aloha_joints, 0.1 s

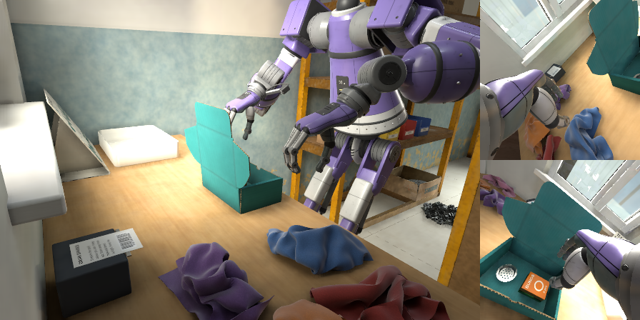R joints 43 23 -48 127 -3 -94 51, 443 -51 918, 16 0 -99, 99 2 16, 49, tips 15 15 124, 21 78 125, 4 79 125, -12 79 122. L joints 47 72 -38 111 62 -44 13, 493 298 941, 11 -4 -99, -92 37 -12, 44, tips 15 -18 124, 21 -77 125, 4 -77 125, -12 -77 122. Torso joints 470. Base. Camera 932 722 1155, -51 -79 -33, -84 54 2
[0.827, 1.262, -0.656, 1.942, 1.083, -0.762, 0.233, 0.46, 0.015, -0.018, 0.124, 0.021, -0.077, 0.125, 0.004, -0.077, 0.125, -0.012, -0.077, 0.122, 0.748, 0.402, -0.829, 2.214, -0.055, -1.634, 0.882, 0.51, 0.015, 0.015, 0.124, 0.021, 0.078, 0.125, 0.004, 0.079, 0.125, -0.012, 0.079, 0.122, 0.470, 0.000, 0.000, 0.000]

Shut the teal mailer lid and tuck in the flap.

[0.775, 1.206, -0.651, 1.888, 1.083, -0.786, 0.190, 0.46, 0.015, -0.017, 0.124, 0.021, -0.077, 0.125, 0.004, -0.077, 0.125, -0.012, -0.077, 0.122, 0.645, 0.355, -0.774, 2.164, -0.083, -1.592, 0.814, 0.51, 0.015, 0.015, 0.124, 0.022, 0.079, 0.125, 0.004, 0.079, 0.125, -0.012, 0.080, 0.122, 0.496, 0.000, 0.000, 0.000]
